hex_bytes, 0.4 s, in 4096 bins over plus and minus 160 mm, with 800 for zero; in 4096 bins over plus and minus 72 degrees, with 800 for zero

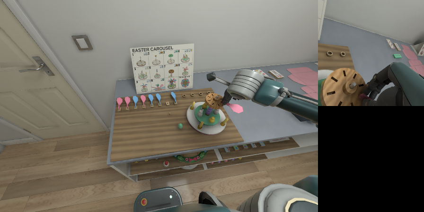R 315 424 364, 6 100 3, 59 -6 80, 3, tips 15 37 125, 23 55 126, 6 55 126, -10 42 57, -22 41 52. Base. Camera 619, 0 78 62, 100 0 0

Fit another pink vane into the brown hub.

800800800800800800D427FD7B580280286A8008008538008027E48317FD7F1818800800800
